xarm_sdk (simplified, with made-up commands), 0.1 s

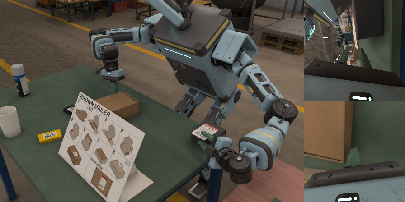R 454 -164 54, 6 18 -98, 24 -96 -16, 0. L 442 381 74, -30 -95 -12, 34 1 -94, 30. Base. Camera 1154 882 727, -58 -64 -50, -74 67 0
right.set_servo_cartesian([453.9, -164.4, 53.6, -170.6, -5.5, 12.9])
right.set_gripper_position(0)
left.set_servo_cartesian([442.0, 381.0, 74.1, -97.0, 18.7, 159.9])
left.set_gripper_position(231)
base.move(0.0, 0.0, 0.0)

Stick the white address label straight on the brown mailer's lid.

right.set_servo_cartesian([454.0, -164.5, 53.5, -170.7, -5.5, 12.9])
left.set_servo_cartesian([435.8, 378.8, 73.6, -97.0, 18.7, 159.9])
